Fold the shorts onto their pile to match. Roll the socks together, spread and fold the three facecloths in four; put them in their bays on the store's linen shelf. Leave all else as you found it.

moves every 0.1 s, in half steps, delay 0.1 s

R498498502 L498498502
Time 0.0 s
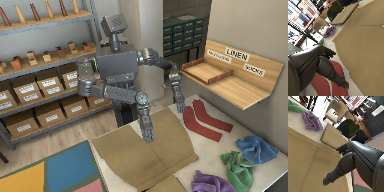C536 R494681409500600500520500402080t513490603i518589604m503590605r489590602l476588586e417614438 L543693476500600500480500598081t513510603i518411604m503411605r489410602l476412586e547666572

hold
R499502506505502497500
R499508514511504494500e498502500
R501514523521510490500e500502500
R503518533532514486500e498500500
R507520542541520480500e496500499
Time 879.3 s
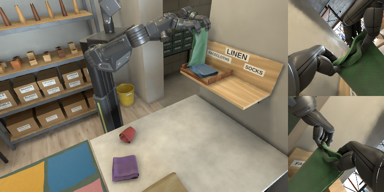C536 R578583516558581497580442486002t514534604i517549605m503547605r489542602l477543592e487563459 L594583527534581452453559566004t512467603i517449606m503450606r489456602l477454592e536609610

R510512472501502504500 L511514470503500503500
R508512475 L509512475504500501500
R504510480 L506510481504500501500
R501506488500500502500 L503506488
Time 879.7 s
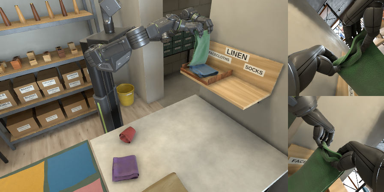C536 R580585512557582497581444485002t514534604i517549605m503547605r489542602l477543592e487564457 L596585523533582454452557567004t512467603i517450606m503450606r489456602l477454592e537609607

hold
L497498497500500500500
hold
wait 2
R500498492 L500498492
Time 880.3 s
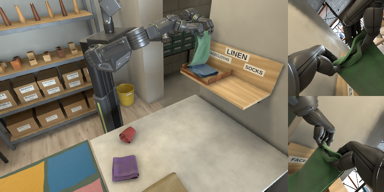C536 R580586511556583497582444485002t514534604i517549605m503547605r489542602l477543592e488565457 L596586522532583454452556567004t512467603i517450606m503450606r489456602l477454592e537609605

R503498484502502500500 L503498484
R507500477502502502500 L508500475502502500500
R509502469 L511502470
R511506468 L511506468503502503500
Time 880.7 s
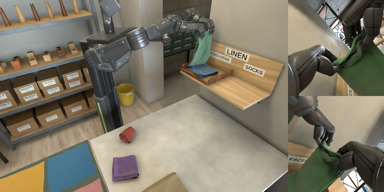C536 R581586508555583497582445484002t514534604i517549605m503547605r489542602l477543592e487565456 L598586519532583454452556568004t512467603i517450606m503450606r489456602l477454592e539609602

R509508467502502502500 L511508468
R508510471 L509510469
R508510473502502502500 L510510474502500500500
R508512475 L508512475502502500500
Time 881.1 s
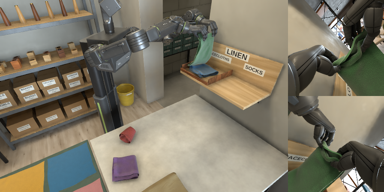C536 R583588504554584497583446483002t514534604i517549605m503547605r489542602l477543592e487567454 L600588515530584455452554569004t512467603i517450606m503450606r489456602l477454592e540609599

R508514475502502502500e501506496 L509514477504502501500
R507518477 L507516477
R504520480501502504500 L507520479
R504524482 L504524480502502500500
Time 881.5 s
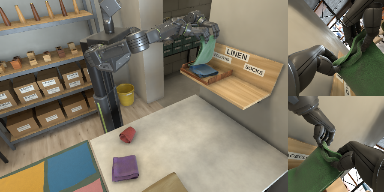C536 R585590500553585497583447482002t514534604i517549605m503547605r489542602l477543592e487568453 L601590511529585456452553570004t512467603i517450606m503450606r489456602l477454592e541609595

R503526484499502504500 L504528482503502503500
R503528484 L504530482
R503530484500502502500 L504530482
R501530484502502502500 L503530484504500501500
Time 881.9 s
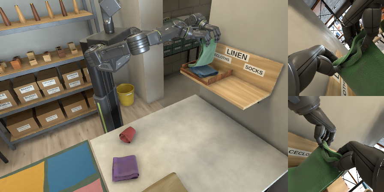C536 R587596498551586496584449482002t513534604i517549605m503547605r489542602l477543592e488570452 L603596508528586457452551572005t512467603i517450606m503450606r489456602l477454592e541611592

R501530484502500502500 L503528484
R501530486501500504500 L503528484504500501500
R501530486 L503528484
R501528486 L503530484502498502500
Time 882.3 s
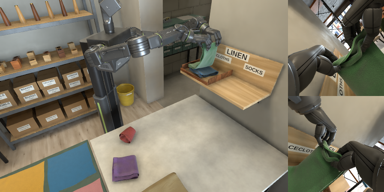C536 R587600496550587496585451481002t513534604i517549605m503547605r489542602l477543592e488573451 L604600506527587459452550572005t512467603i517450606m503450606r489456602l477454592e541612591

R501530486502498502500 L501530486502498502500
R501530486502498502500e501514494 L501530486503498503500
R501528486501498504500 L501528486
R501524488 L501524488
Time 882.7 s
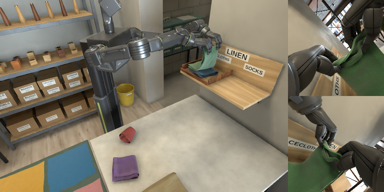C536 R588606493548588497586452482002t513534604i517549605m503547605r489542602l477543592e488576449 L605606504526588460451548573005t512467603i517450605m503450606r489456602l477454592e541614589

R498518491 L500518492i500507498
hold
R497504497
L496500499
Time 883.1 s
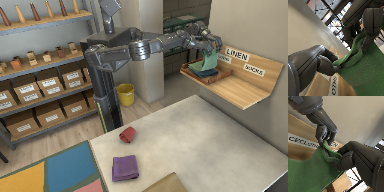C536 R589608492547588497586453482002t513534604i517549605m503547605r489542602l477543592e488577449 L605608503526588460451548573005t512467603i518450606m503450606r489456602l477454592e540615588

hold
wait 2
R496504501 L496504501502498500500
R493510505 L493510505
R490518510500498500500 L492518508
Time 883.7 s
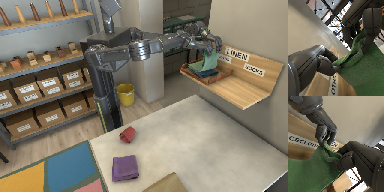C536 R589609492547588497586453482002t513534604i517549605m503547605r489542602l477543592e488577449 L605609503526588461450547573005t512467603i518450606m503450606r489456602l477454592e540615588

R489522514 L489522512
R488526516 L489526514
R488528518 L488528516
R488526518 L488526516
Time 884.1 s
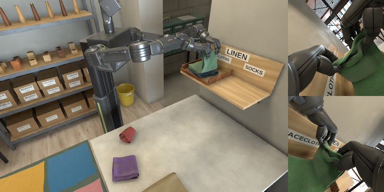C536 R588613495547588498587453483002t513534604i517549605m503547605r489542602l477543592e489579449 L604613505526588461450547573005t512467603i518450606m503450606r489456602l477454592e539618592

R486526517 L488524516
R486524519500500498500 L488524518500500498500
R486524519 L487524520
R485522521499500496500e506510510 L487524522498500498500
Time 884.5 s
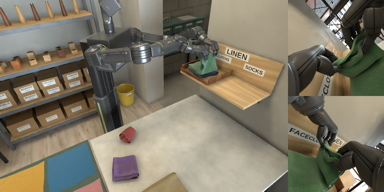C536 R586617498548588498586453482002t513534604i517549605m503547605r489542602l477543592e490582450 L603617508527588461450547573005t512467603i518450606m503450606r489456602l477454592e537620596

R485522523 L487522522
R485520523 L487522522
R485520523500500498500 L487520522498500498500
R485520523500500498500 L487520522
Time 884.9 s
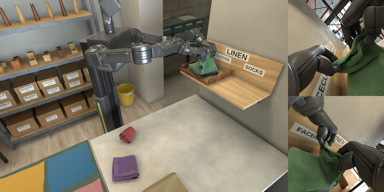C536 R584621502549587497586451483002t513534604i517549605m503547605r489542602l477543592e491583451 L601621511528588461450548572005t512467603i518450606m503450606r489456602l477454592e536622599

R485520523499500496500 L487520522497500497500
R484520525 L487520524
R484520525 L487518524
R484518525501500496500 L485518523498500500500e485504530
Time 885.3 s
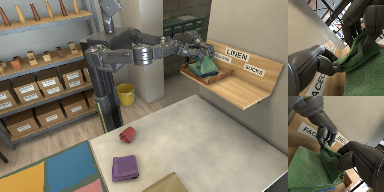C536 R582625506551586497585449483002t514534604i517549605m503547605r489542602l477543592e492586453 L600625515529587459451550571005t512467603i518450606m503450606r489456602l477454592e533625605

R484518525 L485516523497500497500
R484518525499500496500 L485518523
R484518525 L487516524
R487514524 L487514520498500500500
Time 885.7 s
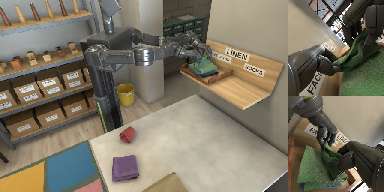C536 R581627510552585497584448483002t513534604i517549605m503547605r489542602l477543592e493587455 L598627519530586458451552571005t512467603i518450606m503450606r489456602l477454592e530625609

R488510518 L490510516
R492504510500500498500 L492506508498500500500
hold
hold
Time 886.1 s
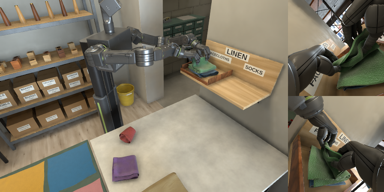C536 R580629513553585496583447483002t514534604i517549605m503547605r489542602l477543592e494589457 L597629521530585457451552570004t512467603i518450606m503450606r489456602l477454592e528626612

hold
Ri500492498
Rt500507498i500494498m501497499r500501500l500502500
Rt499500499i500498499m500501499r500506500l499507500 L498498502
Rt499495501i500501500m500503500r500507500l500508500 L496498501t501494498i499505498m500503498r500499500l500498500
R494498499m500504500r500507500l500505500 L496498501t501500500i500502499m500501499r500496500l500495500
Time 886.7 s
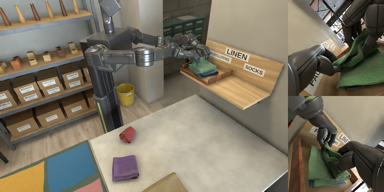C536 R580629513553585497583447483002t514533604i517550606m503547605r489544602l477546592e494589457 L597629521530585457451552570005t512467603i518450606m503450606r489456602l477454592e528626613

Rt499495501l500504500 Lt500504501i500500499m500500499r500494500
Rt499496500i501501499m500502500r500503500l500503500 Lt500506501i500498500m500498500r500493500l501494500
Rt500496500i501503499m500503500r500504500l500504500 Lt500507501i500497500m500496500r500494500l500494500
R496498501t500498500 L496498501t501506500i500496500r500496500
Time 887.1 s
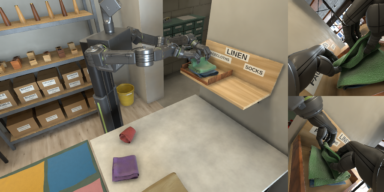C536 R579629513553585497583447483011t513527605i517551606m503551605r489551602l477552592e494589457 L597629522530585457451552570009t512471604i518449605m503449605r489450602l477449592e528626613

Ri500502500 Lt501503500i500498500m500499500
Rt500498500i500502501m500502500r500502500l500503500 Lt500502500i500498500m500498500r500497500l500497500
Rt500497500i499503501m500503500r500503500l500504500 L496496499t500502500i500498500m500498500r500497500l500497500
R494496499 L496496499r500497500
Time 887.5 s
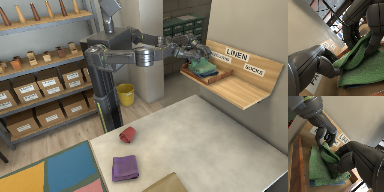C536 R579629513553585497583447483016t513525605i518554605m503554605r489554602l477556592e494589457 L597629522530585457451552570018t513476604i518446605m503446605r489446602l477444592e528626613

Ri500501500 Lt500501500
Lm500499500
R496498499
Rt500498500i500502500m500502500r500502500l500501500 Lt500502500i500497500m500497500r500498500l500497500
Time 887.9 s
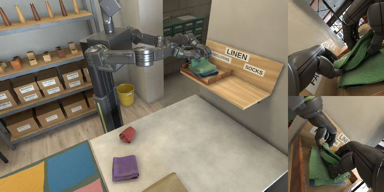C536 R579629513553585497583447483022t513522605i518556606m503557605r489557602l477559592e494589456 L597629522530585457451552570023t513478604i518443605m503443605r489443602l477441592e528626613

Rt500497500i500503500m500503500r500503500l500503500 L496498501t500503500r500497500
R496498501 Ll500497500
hold
hold
hold
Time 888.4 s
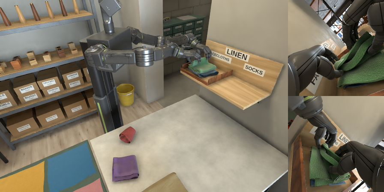C536 R579629513553585497583447483028t512519605i518560606m503560605r489560602l477562592e494589457 L597629522530585457451552570029t512481604i518440605m503440605r489440602l477438592e528626613

Rt500499500i500502500m500501500r500501500l500501500 Lt500501500i500498500m500498500r500499500l500499500
Rt500498500
Rm500501500r500501500
Rm500501500
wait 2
R491498502r500501500l500501500e500492502 L493496505t500501500r500499500l500499500
R487498505t500499500i500501500m500501500l500502500 L488496510i500499500m500499500l500498500
R479496510 L484496515t500501500r500499500
R476496515t500498500i500502500m500502500r500502500 L482496518t500502500m500499500r500498500
